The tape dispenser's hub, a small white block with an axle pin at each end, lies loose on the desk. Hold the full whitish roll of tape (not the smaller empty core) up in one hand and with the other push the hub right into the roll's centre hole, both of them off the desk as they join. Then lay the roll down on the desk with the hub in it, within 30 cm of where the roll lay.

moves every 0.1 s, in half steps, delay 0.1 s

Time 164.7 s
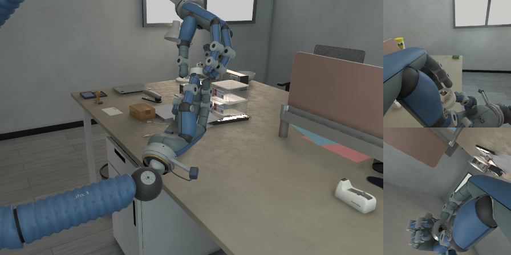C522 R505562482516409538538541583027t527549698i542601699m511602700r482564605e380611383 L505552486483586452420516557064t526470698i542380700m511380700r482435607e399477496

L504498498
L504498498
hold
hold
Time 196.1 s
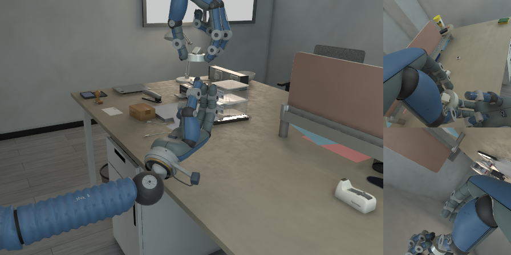C522 R510566479519410539541543580045t526539698i541611700m512611699r482564606e380611384 L505540486501600497403501523046t527461698i542390700m511388699r481431590e371466465

R535522470494514504500
R519514481
R508504490
R500498496500502502500
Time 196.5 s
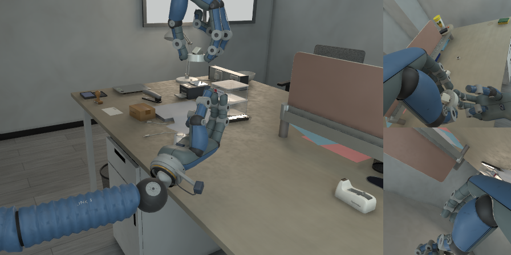C522 R517570475523412540546547576045t526539698i541611700m512611699r482564606e381610384 L505540486501600497403501523046t527461698i542390700m511388699r481431590e371466465

hold
hold
hold
hold
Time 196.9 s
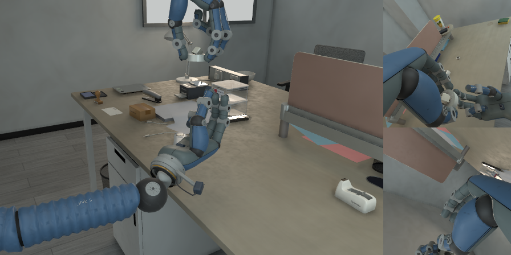C522 R517570475524412540546547575045t526539698i541611700m512611699r482564606e381610384 L505540486501600497403501523046t527461698i542390700m511388699r481431590e371466465

hold
Rt503501501i501504500
Rt537518499i502524501m500515504r500499506
Rt572548482i504573489m500543507r498506541
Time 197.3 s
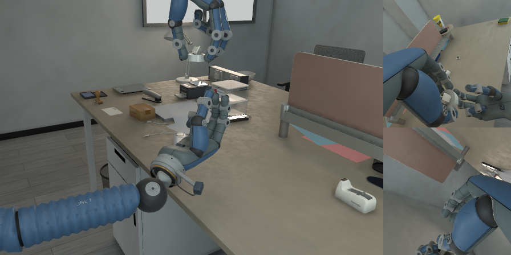C522 R517570475524412540546547575046t530540698i542613700m512612699r482564607e381610384 L505540486501600497403501523046t527461698i542390700m511389699r481431590e371466465

Rt576577455i504592472m498595490r493563582
Rt539591435i502577462m496608464r489646553
Rt492579440i501545466m496577460r490653499
Rt479547463r495596463
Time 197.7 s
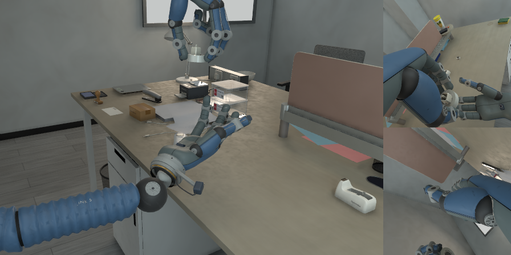C522 R517570475525412540546547575061t616633642i546715668m509725681r472673690e381610384 L505540486501600497403501523046t527461698i542390700m511389699r481431590e371466465

Rt485518486i500508491m500511489r499526481
Rt492504499r500507493
Rt497501500
Rt497501500
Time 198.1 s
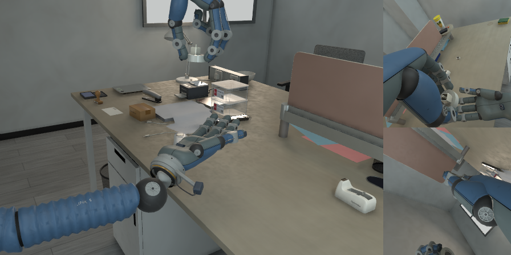C522 R517570475524412540546547575046t594664619i547728655m508744663r470730657e381610383 L505540486501600497403501523046t527461698i542390700m511389699r481431590e371466465

Rt499501499 L498498498
R498494500494500502500 L500508496e521506511
R502494500490500506500 L502518496e521504519
R506494500486500507500 L504532494502502500500e522498531
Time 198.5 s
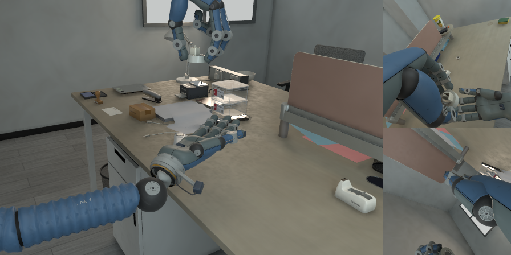C522 R517570475525412541546548575045t592665619i546729655m508745663r470731656e381610383 L505541486500600497403501523046t527461698i542390700m511389699r481431590e372466465

R506494502486500507500 L506540494502506500500e522494541
L506550492504512498500e526494549
L508556492504516498500e532500547
L510564490504518496500e540510538
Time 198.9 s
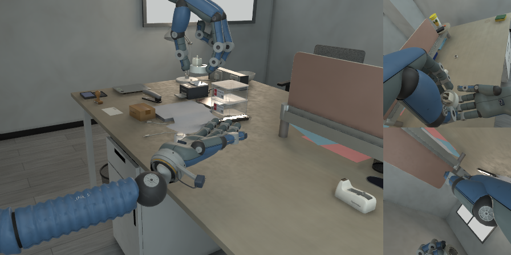C522 R519570476528416547544555571045t592665619i546729655m508745663r470731656e382608378 L506549485500600499404501527046t527461698i542390700m511389699r481431590e372464470

L510568490506520496500e546516534
L512572489506520496500
R496496496500500500500 L512572489506522498500
L510574490506522498500
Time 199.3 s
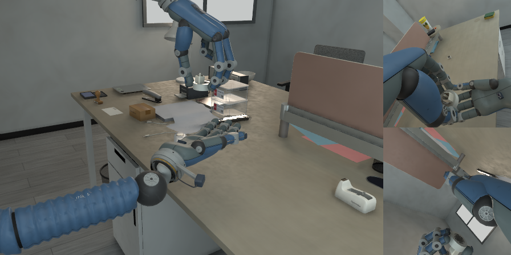C522 R519570476528417547544555571045t592665619i546729655m508745663r470731656e382608378 L509561484502600502408501538046t527461698i542390700m511389699r481431590e376464475

L510574490504520498500
L508574492504518496500e552526536
L506572494504516496500e550526536
L502564494e545526530
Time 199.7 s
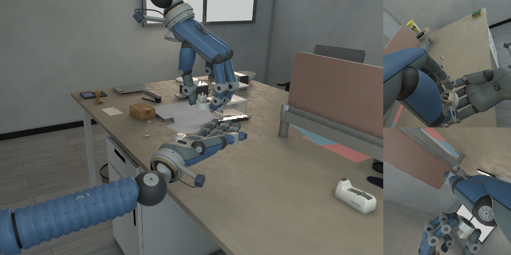C522 R519571476529417547544555571045t592665619i546729655m508745663r470731656e382608377 L511574482503600505413500549046t527461698i542390700m511389699r481431590e383467480

L500558496e543528520
L500550496e539526514
L498542498e537524512
L498532500e533524510
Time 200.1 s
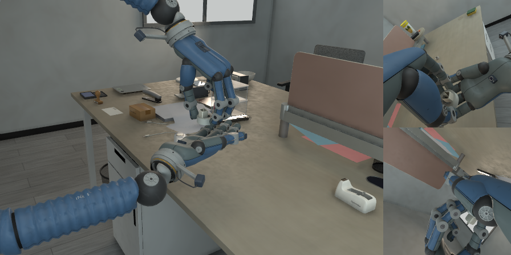C522 R519571476529417547544555571045t592665619i546729655m508745663r470731656e382608377 L512584482504600506414501552046t527461698i542390700m511389699r481431590e387469483

L496524498e528522509
hold
L496504498
hold
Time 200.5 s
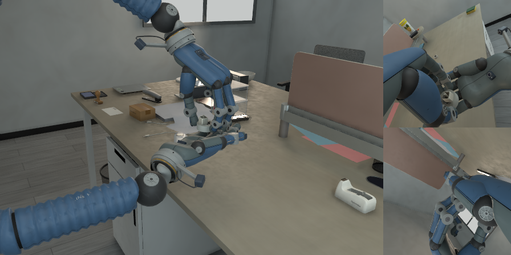C522 R519571476528417547544555571045t592665619i546729655m508745663r470731656e382608378 L512589482504600505414501552046t527461698i542390700m511389699r481431590e389470485

hold
hold
hold
L498500498
L496504498
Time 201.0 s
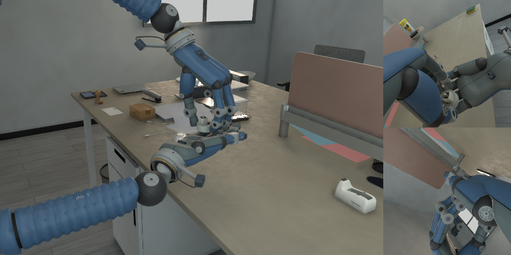C522 R519571476528417547544555571045t592665619i546729655m508745663r470731656e382608378 L512589482504600505414501552046t527461698i542390700m511389699r481431590e389470485

L496508498
L496508500
L496506500
L496504498
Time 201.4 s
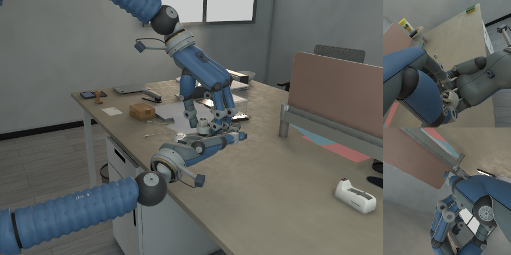C522 R519571476528417547544555571045t592665619i546729655m508745663r470731656e382608378 L512591482504600506414501552046t527461698i542390700m511389699r481431590e389470486

L496504498
hold
L498500498
hold
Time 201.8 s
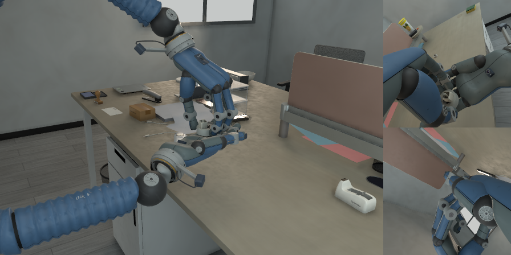C522 R519571476528417547544555571045t592665619i546729655m508745663r470731656e382608378 L512592482504600506414501551046t527461698i542390700m511389699r481431590e390470486

hold
L496498498
hold
L496500498
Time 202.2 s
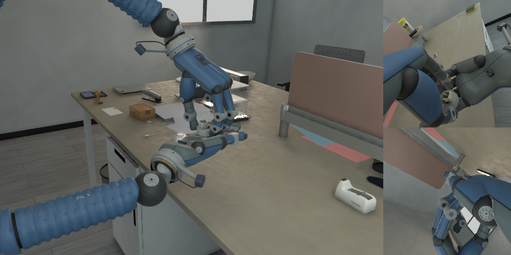C522 R519571476528417547544555571045t592665619i546729655m508745663r470731655e382608378 L512592482504600505414501552046t527461698i542390700m511389699r481431590e390470486

hold
Rr499500499
hold
hold
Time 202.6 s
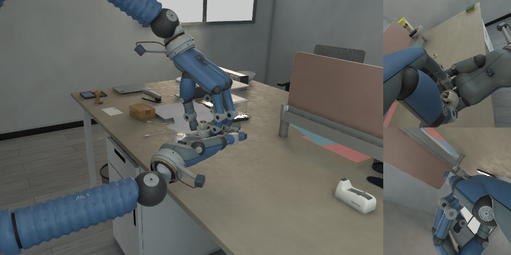C522 R519571476528417547544555571045t592665619i546729655m508745663r470731655e382608378 L512593482504600505414501552046t527461698i542390700m511389699r481431590e390471486

Rr500500501
Rr500499501
Rm499500499r500499501
hold
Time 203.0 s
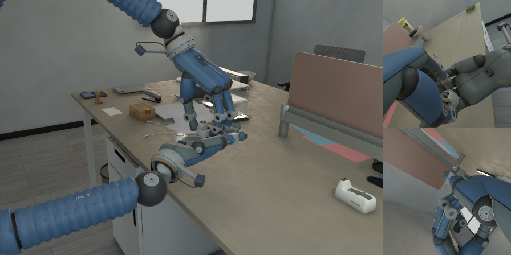C522 R519571476528417547544555571045t592665619i546729655m508745663r469731655e382608377 L512593482504600505414501552046t527461698i542390699m511389699r481431590e390470486

hold
Rr501500500 Lt500495499i500501499m500503499
Lt501500500i500501500m500501500
Rm501500501 Lt500502500i500498500m500498500
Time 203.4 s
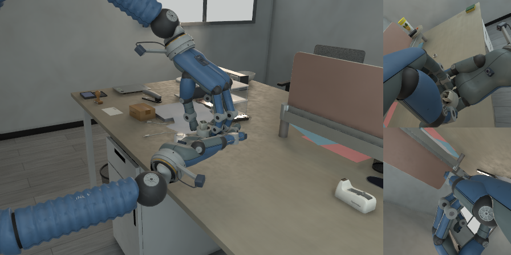C522 R519571476528417547544555571045t592665619i546729655m507745662r469731655e382608377 L512593482504600505414501552046t527461698i542390699m511389699r481431590e390471486

Rr500500501 Lt500503500i500497500m500497500
Li500497500m500497500
hold
Rr500499500 Lt500501500m500501500r500501502
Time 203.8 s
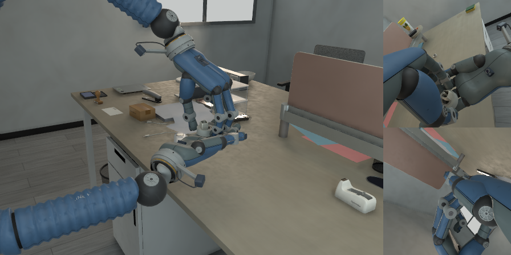C522 R519571476528417547544555571045t592665619i546729655m508745662r470731655e382608377 L512593482504600505414501552052t526464698i542387699m512386700r481431590e390471486

Rr500500499 Lt500501500m500501500
hold
Rr499500500 Lr500500502
L498494498
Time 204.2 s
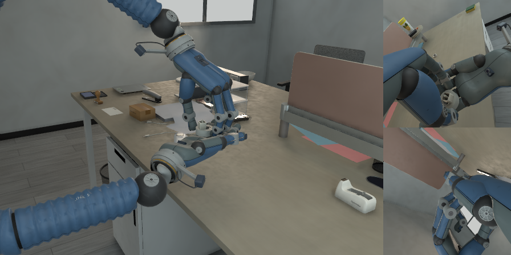C522 R519571476528417547544555571045t592665619i546729655m508745663r470731655e382608378 L512593482504600505414501552054t526466698i542387699m511386700r481432592e390470486

L498490498
L498482498
Rr501501500 L496476498
L496470498
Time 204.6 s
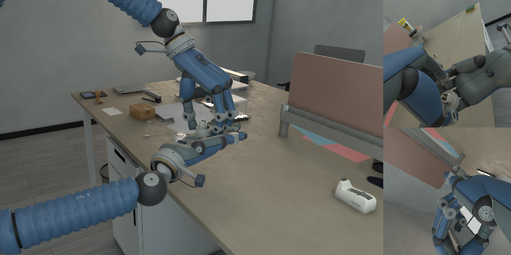C522 R519571476528417547544555571045t592665619i546729655m508745663r469731655e382608378 L512592482504600505414501552054t526466698i542387699m511386700r481432594e390470486

L496470500t500499500r500502504
L496472500500508502500t500497499m500501500r500503513
L496480498500520502500t500494499i499501500m500502499r500502509
L496488496498532504500t500494500i500504500m500505500r500501507e538522546
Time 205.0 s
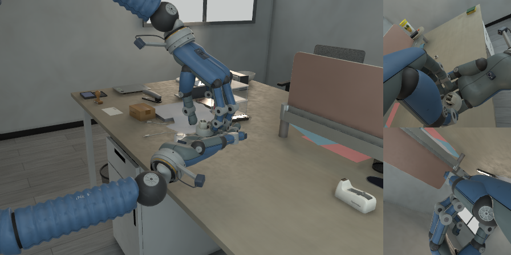C522 R519570476528417547544555571045t592665619i546729655m508745663r470732655e382608378 L512588482504600505415501552053t527465698i542387699m511386700r482435599e388469485

L494494494498540504500e547526560
Rr500501498 L494496494498546504500t500497500i500504500m500504500r500500502
Rr500499500 L492494496496548504500t500496500i500504500m500504500
L492494494496546506500i500504500m500505500
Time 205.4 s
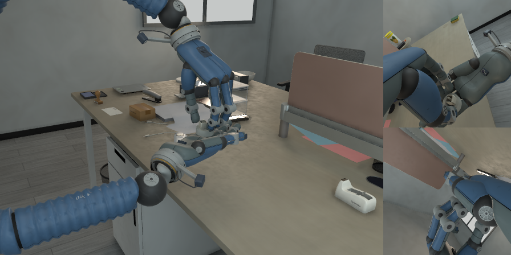C522 R519571476529417547544555571045t592665619i546729655m508745663r470732655e382608378 L511587482503600505428499569042t527459698i542391699m511391699r482436606e392471493

L492496494496542506500t500496500i500504500m500505500
L494498494498536504500t500496500i500504500m500504500
L496498496498528504500t500496500i500504500
L496496496498520502500t500498500i500501500r500500499
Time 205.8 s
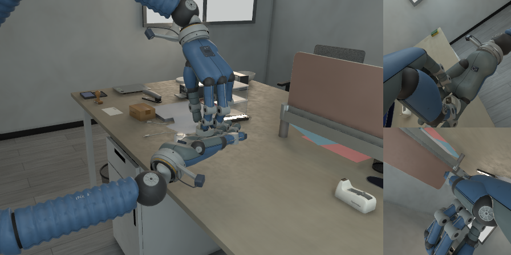C522 R519571476529417547544555571045t592665619i546729655m508745663r470731655e382608377 L510587481501600503448498585032t527454698i542396699m511397699r482435607e399475500

Lt499499500i500502500r501500500
Lt500498500i500501500m500501500r500500499
Lt500499500r500500501
hold
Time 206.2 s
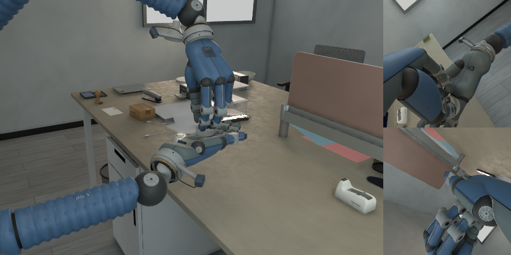C522 R519571476528417547544555571045t592665619i546729655m508745663r470731655e382608377 L510587481500600502456498590028t527452698i542399699m511398699r482435606e401478502

hold
hold
hold
hold
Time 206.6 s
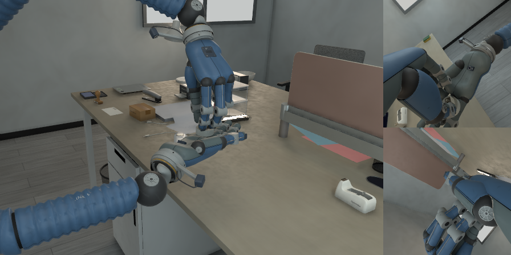C522 R519571476528417547544555571045t592665619i546729655m508745663r470731655e382608377 L510587481500600502456498590026t527451698i542399699m511399699r482435607e401478502

hold
hold
hold
hold
